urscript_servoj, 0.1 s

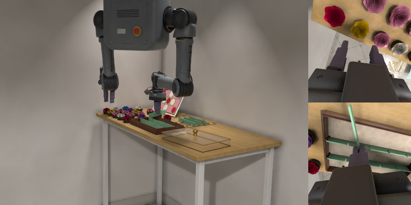R joints 0 3 -54 100 12 -97 46, 283 43 860, 0 0 -100, -7 -100 0, 2. L joints -3 -8 42 109 -20 -102 -34, 323 444 887, 0 0 -100, -20 -98 0, 50. Torso joints 553. Base. Camera -1684 -1130 1299, 84 51 -16, 52 -85 1
servoj([-0.0061, 0.0532, -0.9399, 1.7371, 0.2141, -1.6903, 0.8019]) # right
rq_move(250) # right
servoj([-0.0525, -0.1392, 0.7382, 1.8947, -0.3566, -1.7757, -0.5968]) # left
rq_move(118) # left
set_torso([0.553])
set_base([0.000, 0.000, 0.0000])

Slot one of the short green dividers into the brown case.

servoj([0.0212, 0.0348, -1.0105, 1.7065, 0.2928, -1.6906, 0.9506]) # right
rq_move(255) # right
